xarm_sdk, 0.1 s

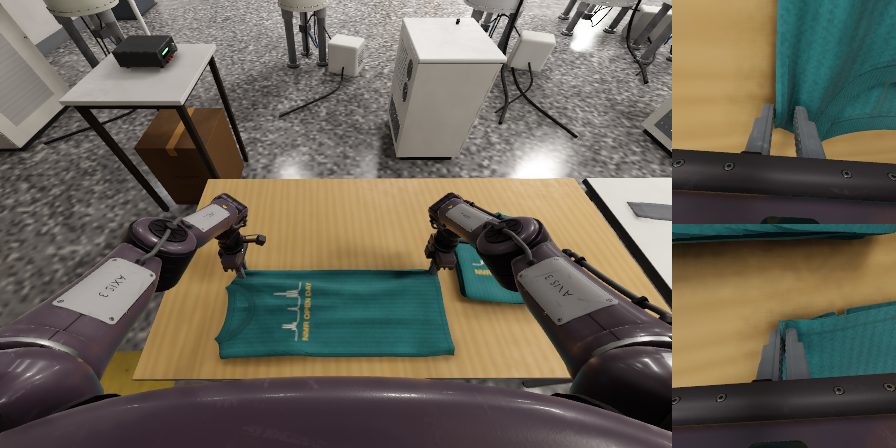R 515 -321 26, -19 1 -98, -98 0 19, 3. L 511 308 23, -19 0 -98, -98 -1 19, 19. Base. Head 0 54. Camera 131 0 831, 58 0 -82, 0 -100 0
right.set_servo_cartesian([514.7, -321.3, 25.9, 168.8, 0.3, -89.9])
right.set_gripper_position(25)
left.set_servo_cartesian([511.5, 307.5, 23.0, 168.8, 0.3, -89.3])
left.set_gripper_position(151)
base.move(0.0, 0.0, 0.0)
head.move(-0.1, 54.3)

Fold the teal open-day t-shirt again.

right.set_servo_cartesian([523.5, -321.5, 28.9, 172.3, 0.3, -89.9])
right.set_gripper_position(157)
left.set_servo_cartesian([521.1, 306.7, 26.0, 172.2, 0.3, -89.7])
left.set_gripper_position(156)
base.move(0.0, -0.3, 0.0)
